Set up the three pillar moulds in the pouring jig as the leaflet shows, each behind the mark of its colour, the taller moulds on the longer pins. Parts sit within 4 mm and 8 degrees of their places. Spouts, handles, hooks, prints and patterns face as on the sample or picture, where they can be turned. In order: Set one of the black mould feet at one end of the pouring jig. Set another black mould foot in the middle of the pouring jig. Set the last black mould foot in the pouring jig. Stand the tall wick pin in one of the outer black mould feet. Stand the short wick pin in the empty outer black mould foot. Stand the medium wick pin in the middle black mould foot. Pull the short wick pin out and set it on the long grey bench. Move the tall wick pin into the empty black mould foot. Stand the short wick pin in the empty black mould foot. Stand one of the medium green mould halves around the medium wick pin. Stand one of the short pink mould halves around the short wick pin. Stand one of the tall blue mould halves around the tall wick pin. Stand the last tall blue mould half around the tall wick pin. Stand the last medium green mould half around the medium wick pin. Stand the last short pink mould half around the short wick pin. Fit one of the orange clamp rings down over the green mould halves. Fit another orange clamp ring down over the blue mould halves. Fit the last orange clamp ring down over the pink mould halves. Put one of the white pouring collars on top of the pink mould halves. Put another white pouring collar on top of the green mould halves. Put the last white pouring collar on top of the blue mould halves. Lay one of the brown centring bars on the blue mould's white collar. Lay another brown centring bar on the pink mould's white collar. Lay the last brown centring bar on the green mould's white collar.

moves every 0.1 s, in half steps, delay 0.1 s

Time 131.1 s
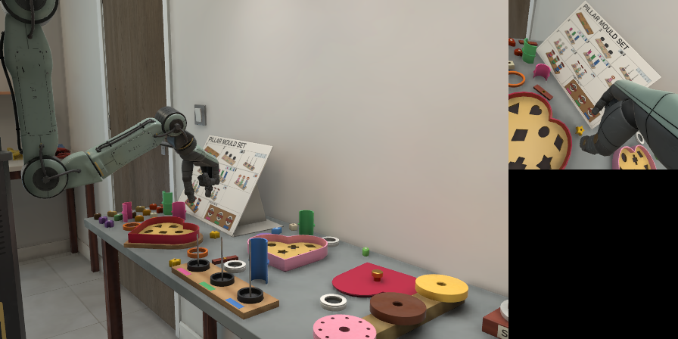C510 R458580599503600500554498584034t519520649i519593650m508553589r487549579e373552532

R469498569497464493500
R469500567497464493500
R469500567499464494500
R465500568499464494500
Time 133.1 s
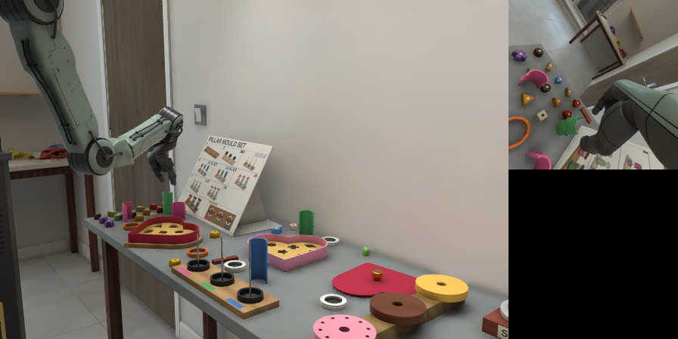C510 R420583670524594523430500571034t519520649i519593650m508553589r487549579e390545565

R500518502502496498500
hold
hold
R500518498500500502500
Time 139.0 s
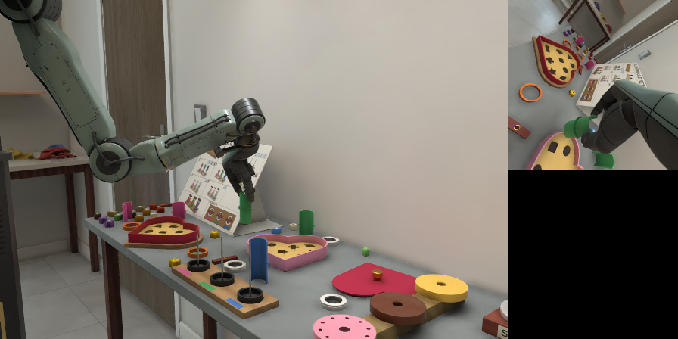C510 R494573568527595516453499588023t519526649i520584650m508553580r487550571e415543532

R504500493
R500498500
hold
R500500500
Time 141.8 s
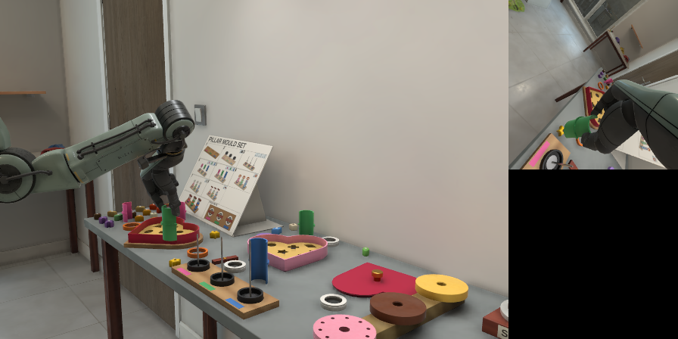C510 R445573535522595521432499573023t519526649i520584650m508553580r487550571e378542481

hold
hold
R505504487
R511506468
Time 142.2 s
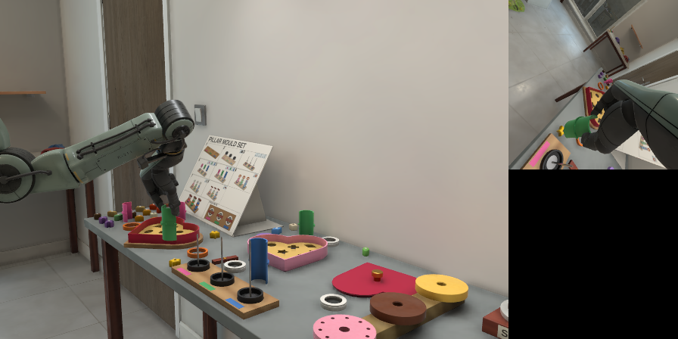C510 R445573534522595522432499573023t519526649i520584650m508553580r487550571e378542481

R519508447500504500500
R529512432500506500500
R540516427500506500500
R550516427498506500500
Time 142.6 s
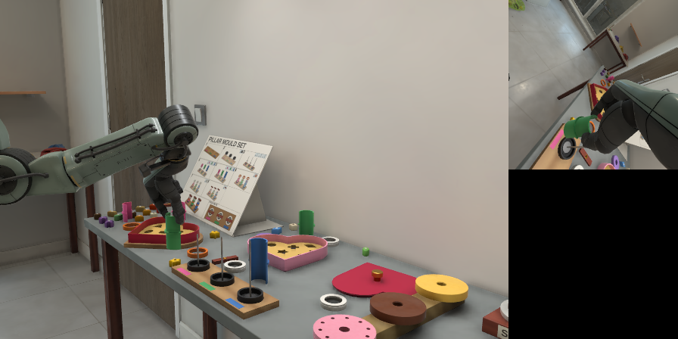C510 R451576522523595521434499575023t519526649i520584650m508553580r487550571e379542477

R562516438498506502500
R570516449498506502500
R575516465498506500500
R572514478
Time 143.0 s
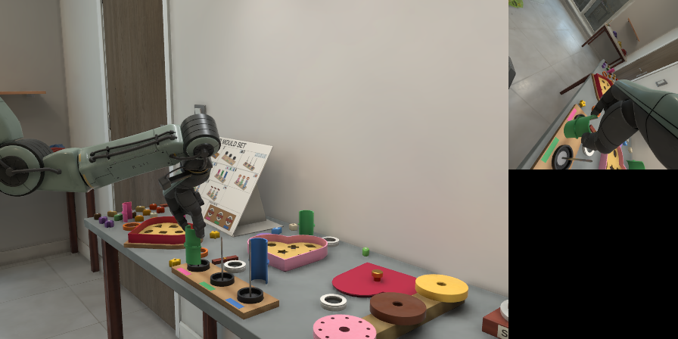C510 R465580509523595520437499578023t519526649i520584650m508553580r487550571e389537472

R557514490498504498500
R540516494498504498500
R521520496
R509522498
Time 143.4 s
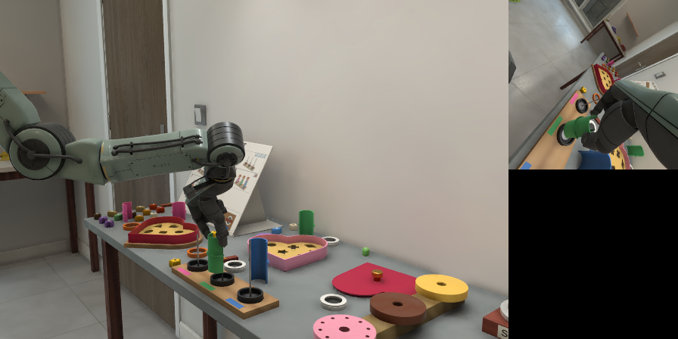C510 R477584507523595519439499579023t519526649i520584650m508553580r487550571e400529471

R500516500
R500504500500502500500
hold
hold
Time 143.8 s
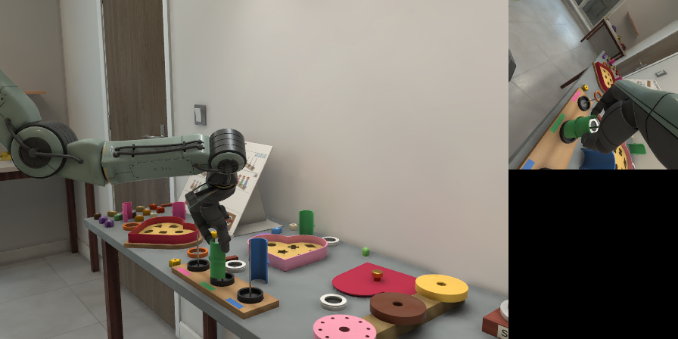C510 R478586506523595519440499580023t519526649i520584650m508553580r487550571e401528471

hold
hold
hold
R498500502
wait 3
R505504503500500498500
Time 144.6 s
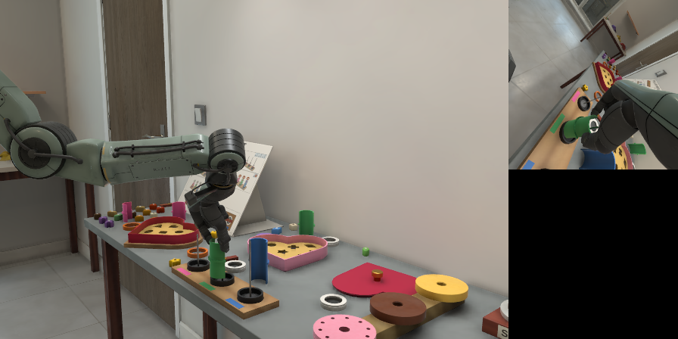C510 R477586507523595519440499580023t519526649i520584650m508553580r487550571e401529471

R509506506
R505504503
hold
hold
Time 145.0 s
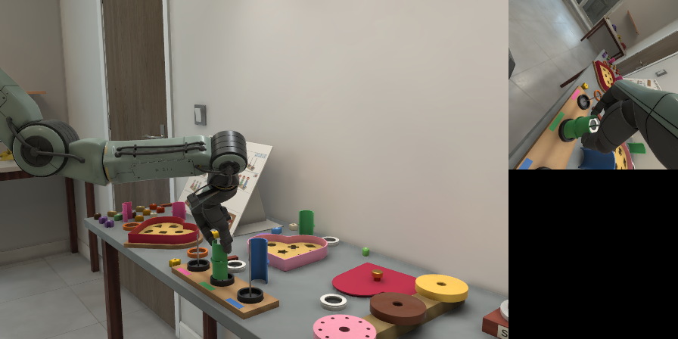C510 R479587507524595519440499580023t519526649i520584650m508553580r487550571e401528471

hold
R500506500
R500514500
R500518500
R498516500
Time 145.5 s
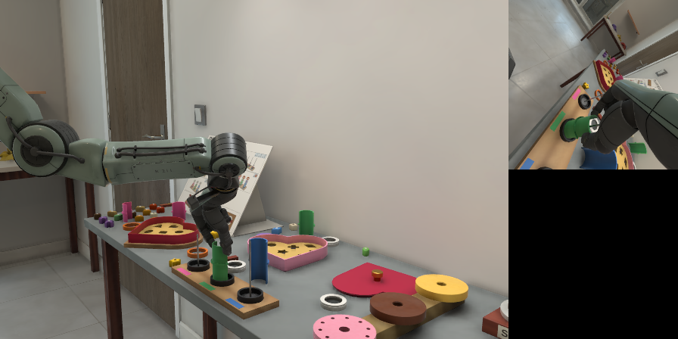C510 R479589507524595519440499580023t519526649i520584650m508553580r487550571e402528471

R498508500
hold
hold
Rt501505500i501495499
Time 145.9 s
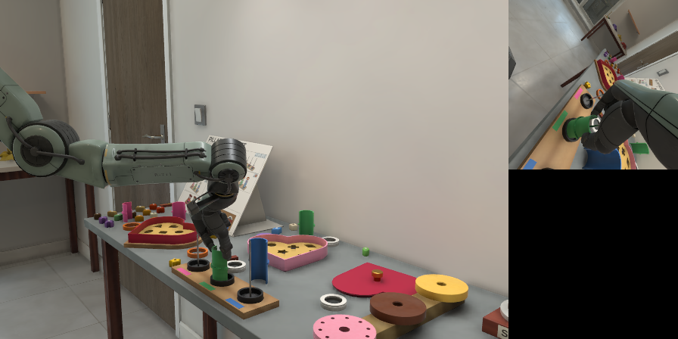C510 R479591507524595519440499580023t519526649i520584650m508553580r487550571e402528471

Rt500502500i500498500
Rt500499500i500501500
hold
Rt500499500i500501500
Rt500499500i500501500
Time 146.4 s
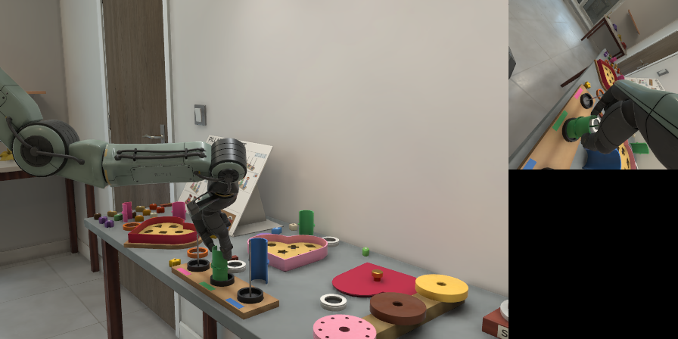C510 R479591507524595519440500580025t519525649i520585651m508553580r487550571e401528471

Rt500497500i500503500
Rt500496500i500504500
Rt500497500i500505500m500500503r500499502
Rt501500500i500503500m500500506r500499505
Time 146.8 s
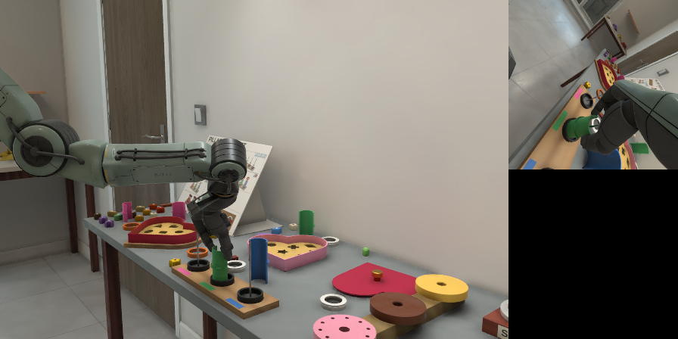C510 R479591507524595519440500580029t519522649i520588651m508553580r487550571e401528471

Ri500501500m499500507r500499506
Rt500501500m499500506r500500505
Rr500500504
Rm500500502
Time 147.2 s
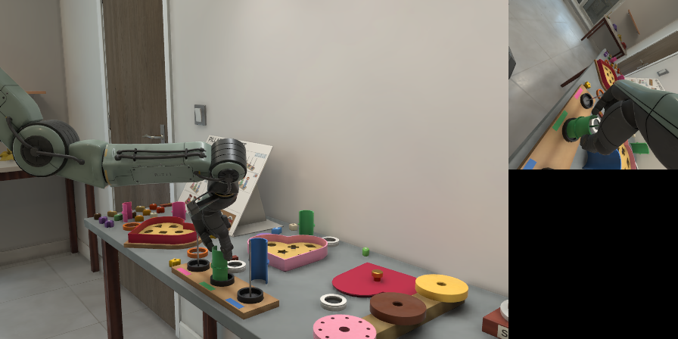C510 R479591507524595519440500580031t520522649i520591651m508553587r487548577e401528471

Rm500500502
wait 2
R500480500t500498500i500502500
R498460502
R491452504
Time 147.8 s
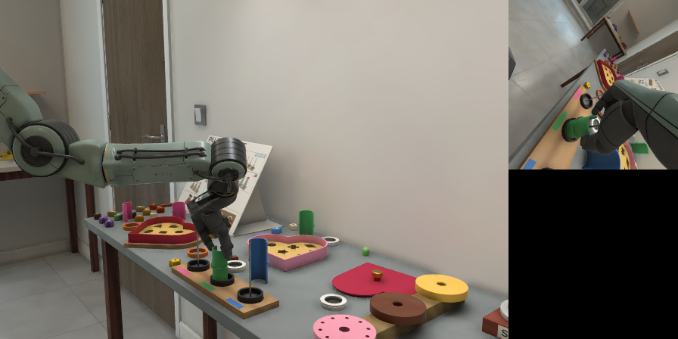C510 R479589507524595519440500580031t519522649i520591651m508552590r487548580e401528471

R479454510500502500500
R461460520500506500500
R445464529502510500500
R433466535502510500500
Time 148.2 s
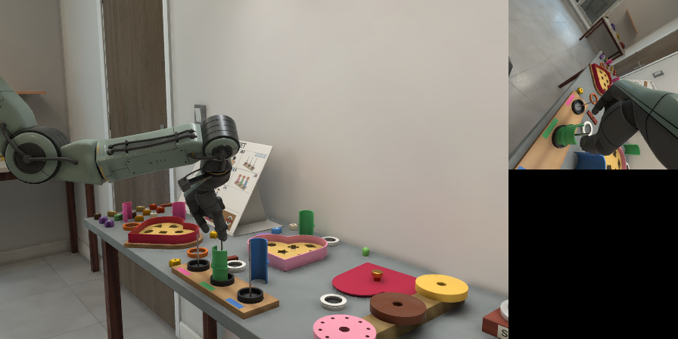C510 R474579509525595518442500581033t519520649i520593651m508552590r487548580e396532472

R424468539500510500500
R419470546500512502500
R416474560502512502500
R418480571502512500500
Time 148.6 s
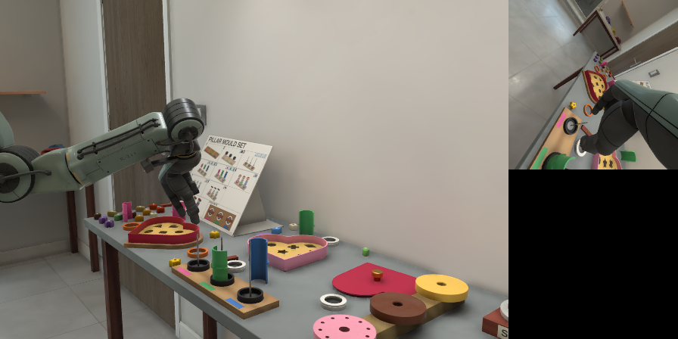C510 R458572518527595516449500586033t519520649i520593651m508552590r487548580e381541475

R426490580502514500500
R433496586502514500500
R438500591502512500500
R441506594502512500500
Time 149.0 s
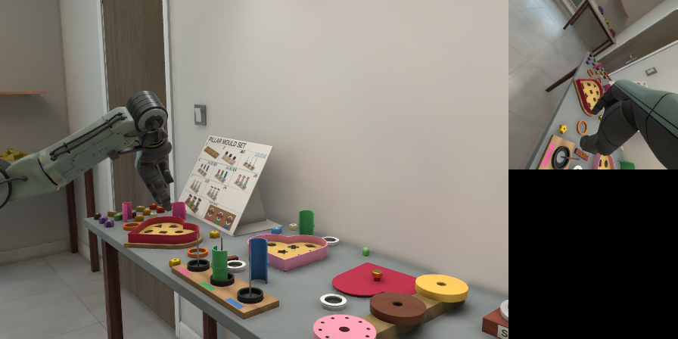C510 R441569534529595513459500591033t519520649i520593651m508552590r487548580e366547478

R445510595502514500500
R449510596502514500500
R451512596502512498500
R455514599502512498500
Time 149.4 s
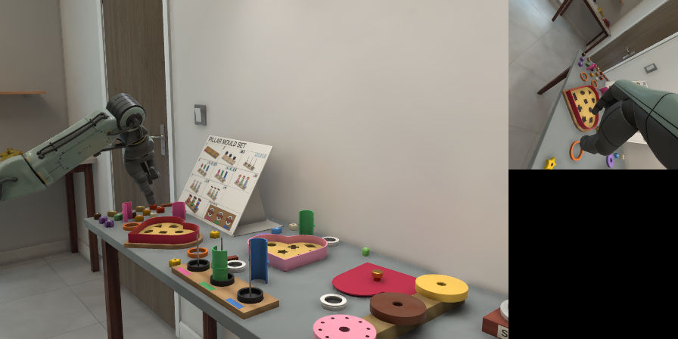C510 R428570555530595510469500595033t519520649i520593651m508552590r487548580e358549482

R456516601502514500500
R458518602502514498500
R459520600502512498500
R460518600502512498500
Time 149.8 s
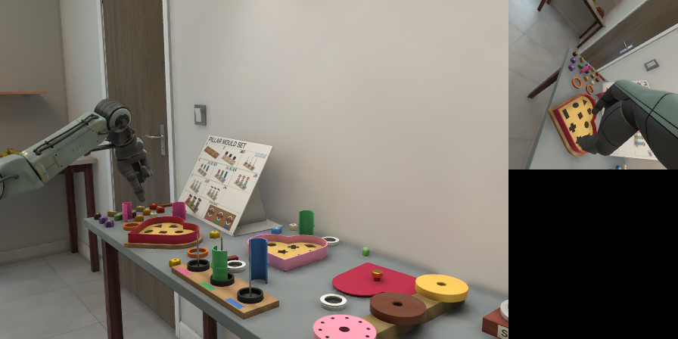C510 R418574577532595506479500598033t519520649i520593651m508552590r487548580e354549488

R460518602502514498500
R462520602502514498500
R462522602500512498500
R462520602500512500500
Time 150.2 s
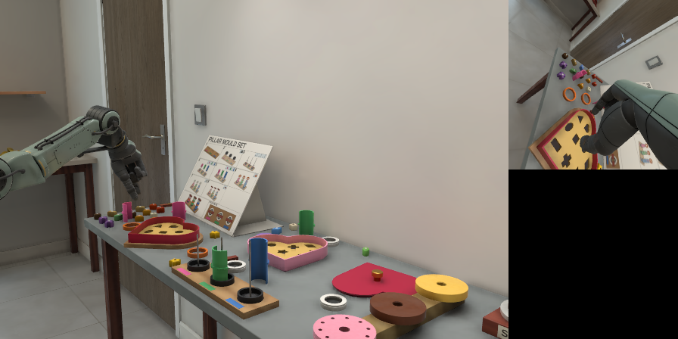C510 R409578599533594503490500599033t519520649i520593651m508552590r487548580e354546498

R462520602502512500500
R462520600502512498500
R460520600502514498500
R462518600502514498500
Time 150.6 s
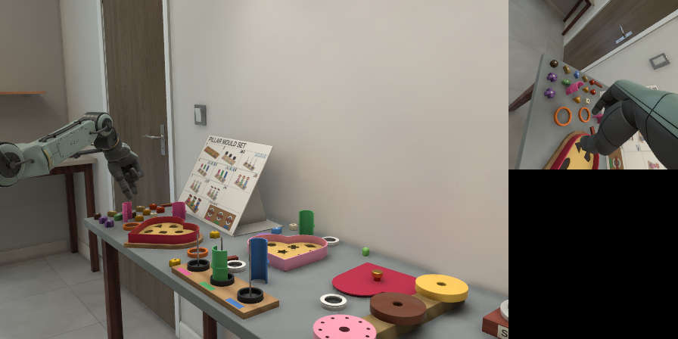C510 R400582622533594499500501600033t519520649i520593651m508552590r487548580e353541513

R466518595502512498500
R467516587502510498500
R473514570500508498500
R481514551500506500500
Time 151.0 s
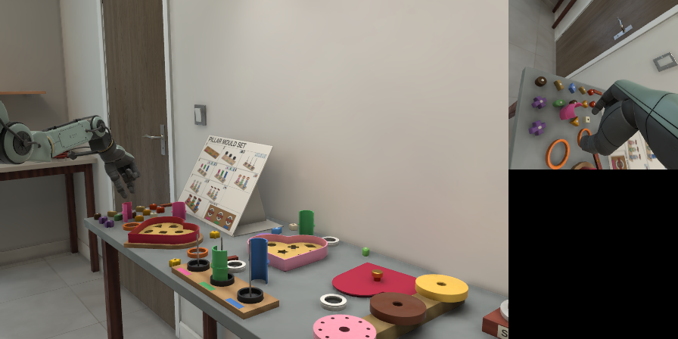C510 R391586642533594497510500599033t519520649i520593651m508552590r487548580e351530530

R489522530502504500500
R497528514
R499520504
hold
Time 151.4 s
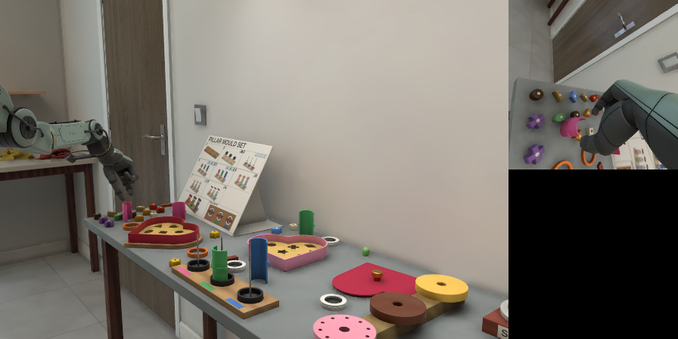C510 R388591650533594495514500599033t519520649i520593651m508552590r487548580e351523539

hold
hold
hold
R502500500
hold
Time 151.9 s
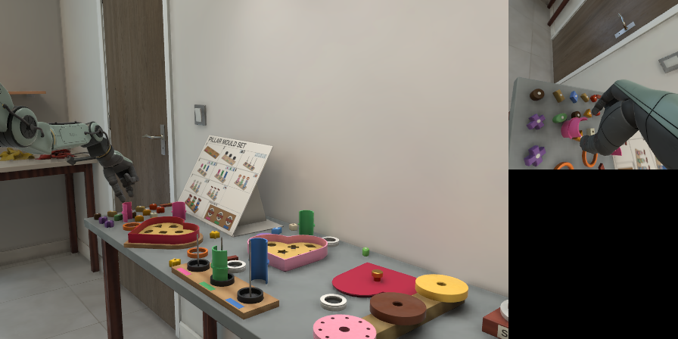C510 R388592650533594496513500599033t519520649i520593651m508552590r487548580e351523539

R502500500
hold
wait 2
R498508498498498500500
R498516498498494500500
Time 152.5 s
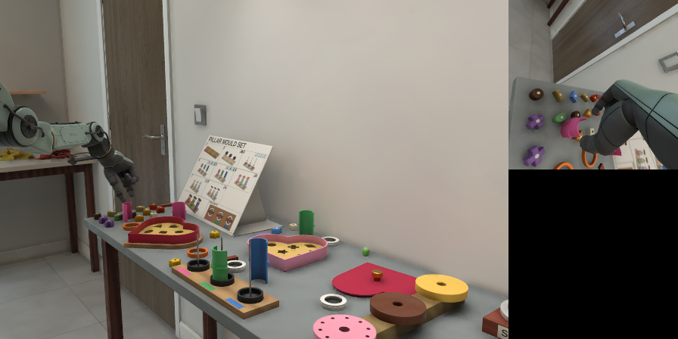C510 R388592650533594496513500599033t519520649i520593651m508552590r487548580e351523539

R498524500
R500530500
R500528500
R500520500
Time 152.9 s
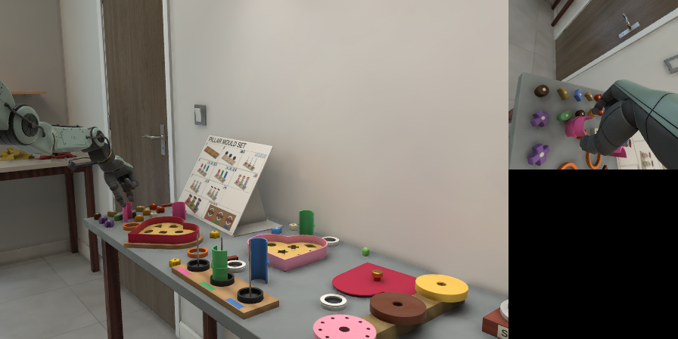C510 R388597650534594496511501599033t519520649i520593651m508552590r487548580e351522540

R500510500
hold
hold
Rt500503500i499497500
Rt500506500i499493500
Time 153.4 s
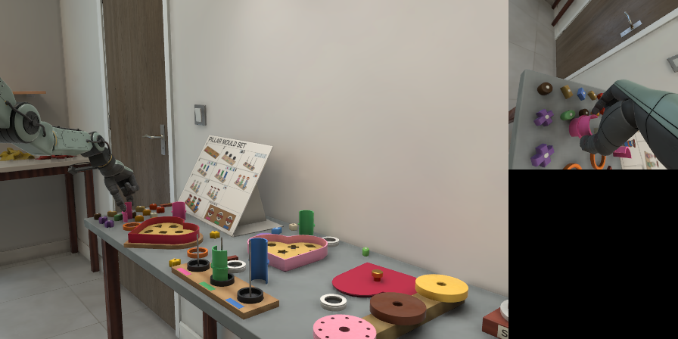C510 R388600650534594496511500599033t519520649i520593651m508552590r487548580e352521541

hold
Rt500505500i501492500
Rt500504500i501494500
Rt500500499i500496499
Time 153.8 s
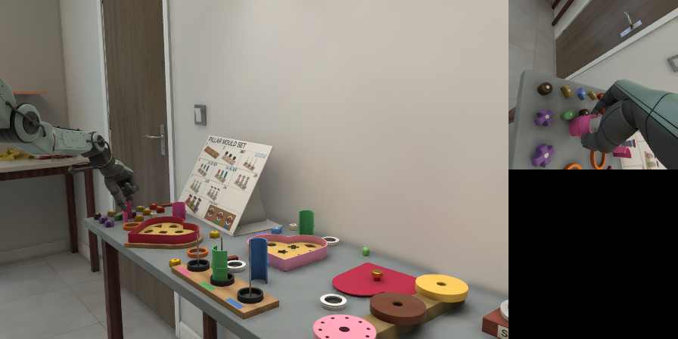C510 R388600650534594496511500599025t519526649i519587651m508552590r487548580e352521541

Rt500504499i500493498m500500498r500500498
Rm500500496r500500496
Rt501507499
Rm500500496r500500496
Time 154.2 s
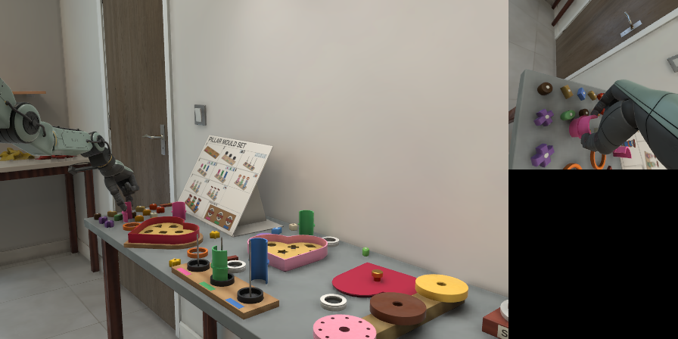C510 R388600650534594496511500599024t519525649i520583650m508552588r487549578e352521541

Rm500500496r500500497
Rt501506499m500500496r500501497
Rm500500497r500501498
R500496500r500501498
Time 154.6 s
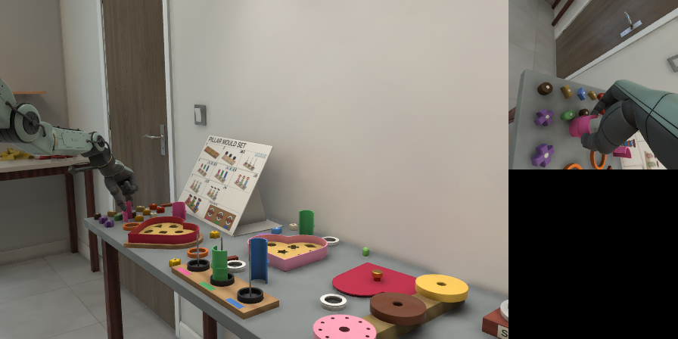C510 R388600650534594496511500599024t520525649i520584650m508552583r487549573e352521541

R500482498m500501498
R501468494
R505462478
R508464461500498500500
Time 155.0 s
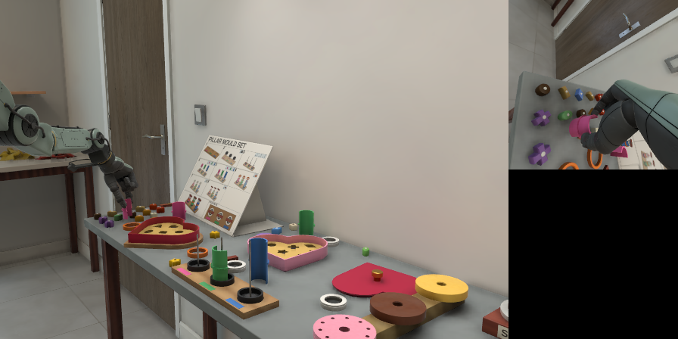C510 R388596650534594496511500599024t520525648i520584650m508553580r487550572e351523539

R513470448500496500500
R516476436500496500500
R518482426498496500500
R520484416498496502500
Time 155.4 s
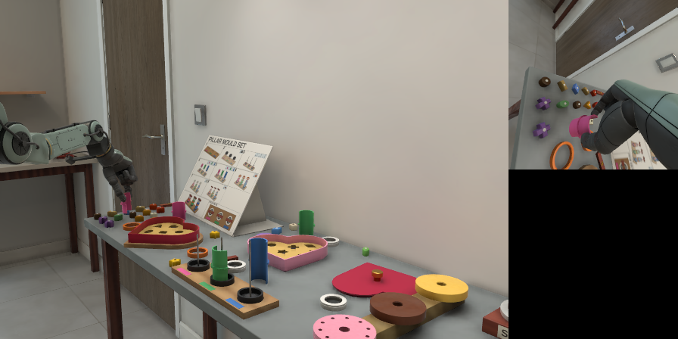C510 R391589639534594498508499600024t520525648i520584650m508553580r487550571e351533526

R522484405498494502500
R524484397498492500500
R524484395498492500500
R524484395498492502500
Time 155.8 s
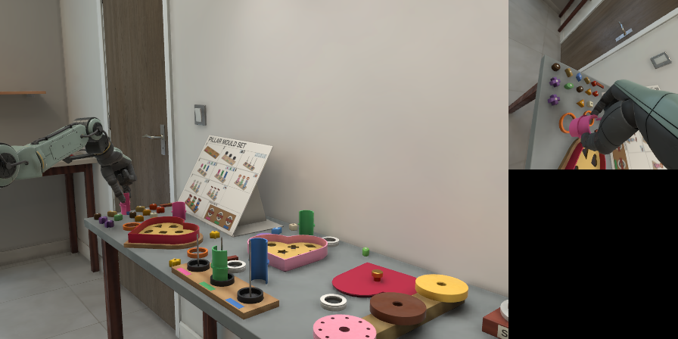C510 R396585618534594499503500600024t520525648i520584650m508553580r487550571e350543509

R524486397498492502500
R526486397498490502500
R526486397498490502500
R528486396498488500500
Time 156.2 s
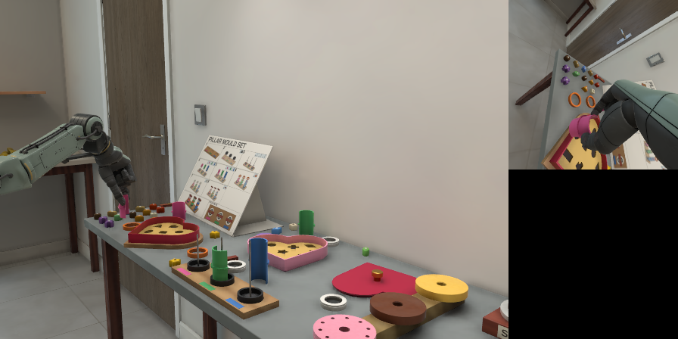C510 R401581596533594502496500600024t520525648i520584650m508553580r487550571e348549492

R530488396498488500500
R536488399498488502500
R540490400498486502500
R543494401498486502500
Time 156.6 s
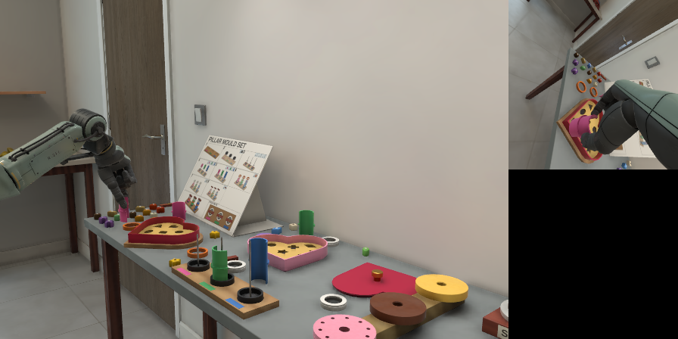C510 R408578573533594505486499599024t520525648i520584650m508553580r487550571e345551480

R547496404498486502500
R554498407498484502500
R562502411498484502500
R570508419498484502500
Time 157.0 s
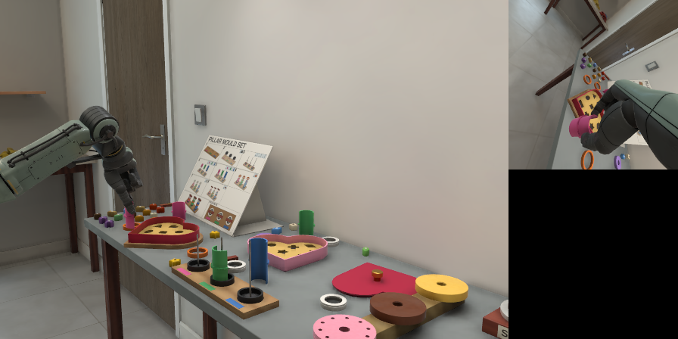C510 R419576552532594509474499597024t520525648i520584650m508553580r487550571e345552476

R580514429498482502500
R590522441496480501500
R596528453496480501500
R596528463498482502500
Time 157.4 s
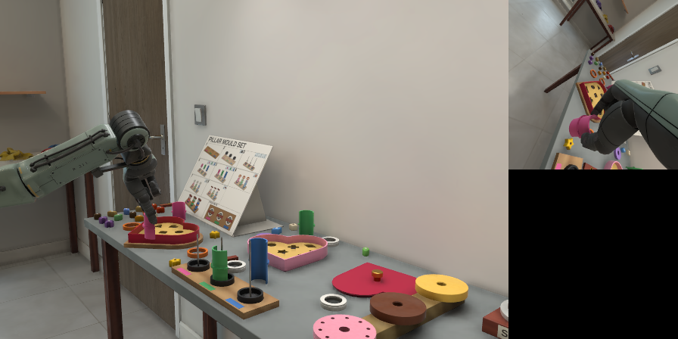C510 R436579537529595513460500592024t520525648i520584650m508553580r487550571e358549477

R593526468498482500500
R578524471498484500500
R557522479498486500500
R535526487498490500500
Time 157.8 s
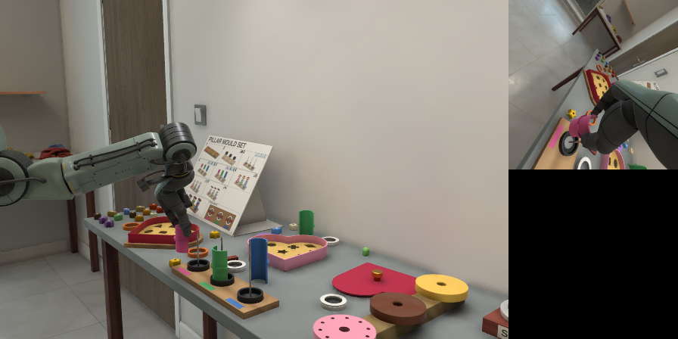C510 R456586530526595516447500585024t520525648i520584650m508553580r487550571e378542478

R518530494
R504522499500498498500
R500508500
hold
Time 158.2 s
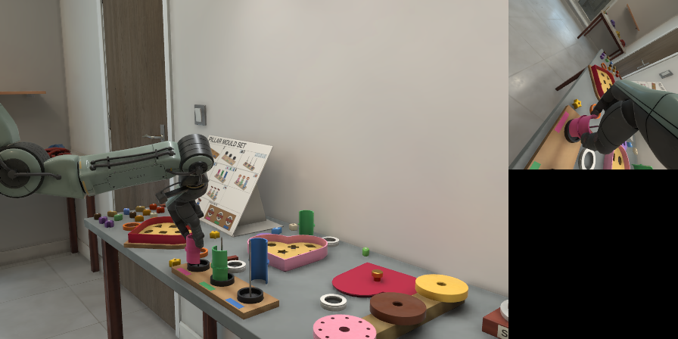C510 R461591528525595518443500582024t520525648i520584650m508553580r487550571e384539479

hold
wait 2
R498500500
hold
hold
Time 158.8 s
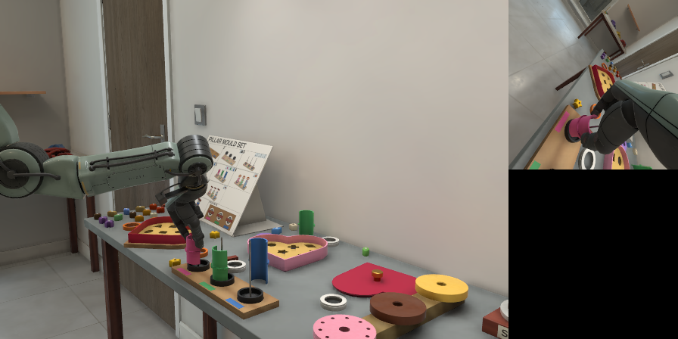C510 R461592528525595518443500582024t520525648i520584650m508553580r487550571e384539479

R505504505
R509506508498500500500
R507504506
hold
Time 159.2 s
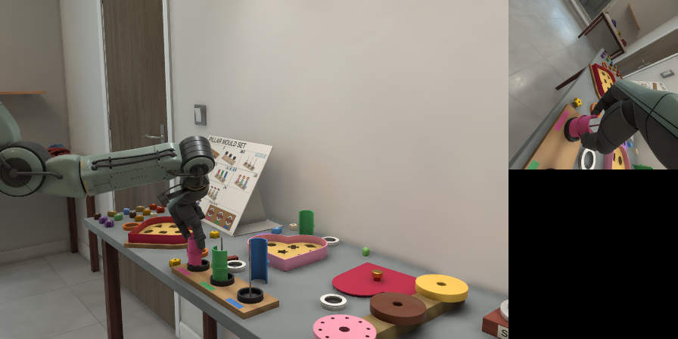C510 R462592529526595517443501582024t520525648i520584650m508553580r487550571e385539479

hold
hold
R498508500
R498516500
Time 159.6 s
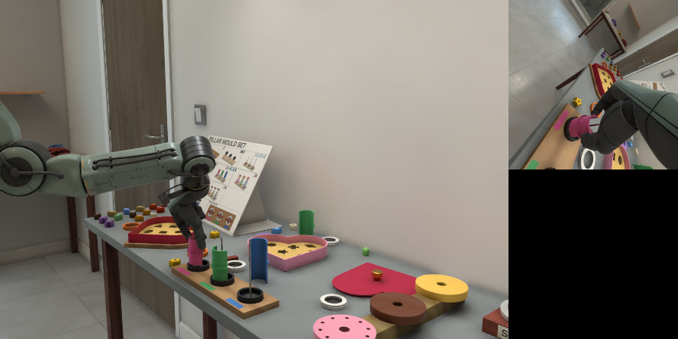C510 R462593529526595517443501582024t520525648i520584650m508553580r487550571e385539479

R500518500
R500518500
R498514500
hold
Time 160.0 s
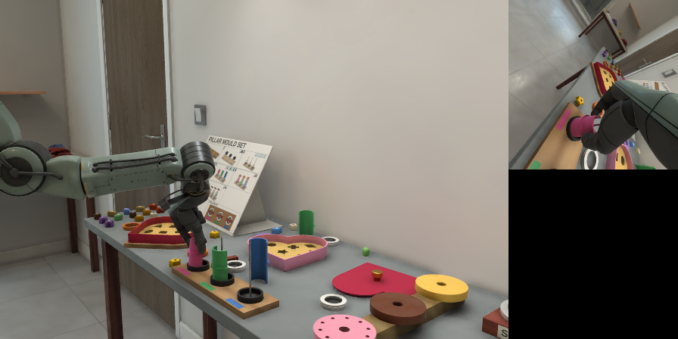C510 R462596529526595517443501582023t519527648i520584650m508553580r487550571e385539479

hold
R500494498
R500484498
R500480500
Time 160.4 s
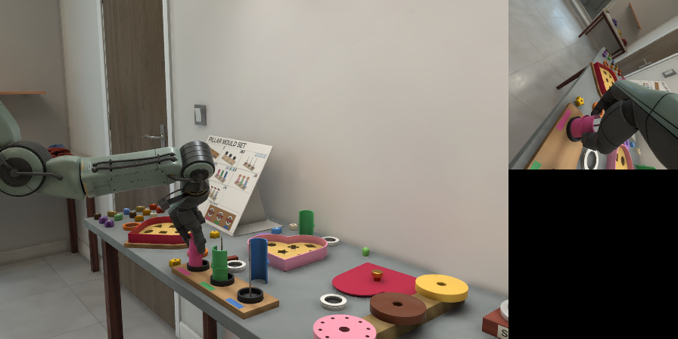C510 R462595529526595517443501582023t520527648i520584650m508553580r487550571e385539479

R500480500
R500488500
hold
hold
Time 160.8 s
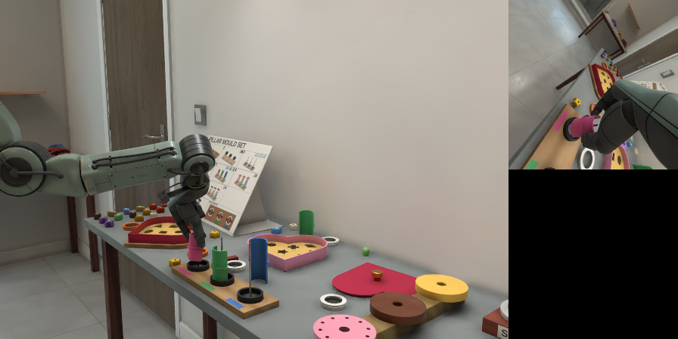C510 R462592529526595517443501582023t520527648i520584650m508553580r487550571e385539479

hold
R498500500505498497500
R496500499508498493500
R496502497510498492500
R498506498510498492500
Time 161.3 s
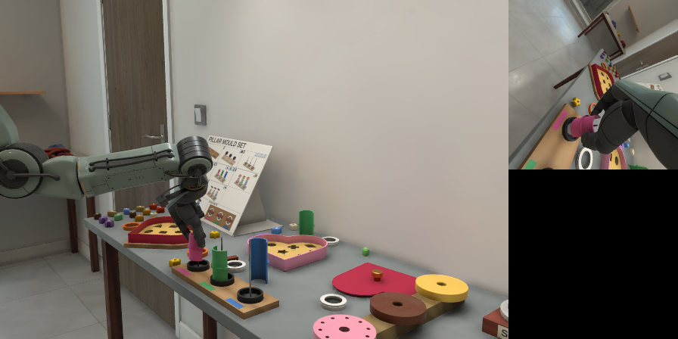C510 R462592529528594521442500581023t520527648i520584650m508553580r487550571e384540479

R498514498
R500516500
R500510500
hold
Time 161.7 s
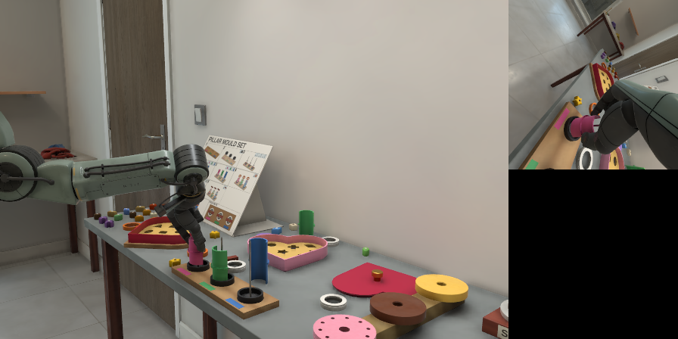C510 R462594529531592524441498581023t520527648i520584650m508553580r487550571e382541477

hold
R498508500
R498516500
R500518500
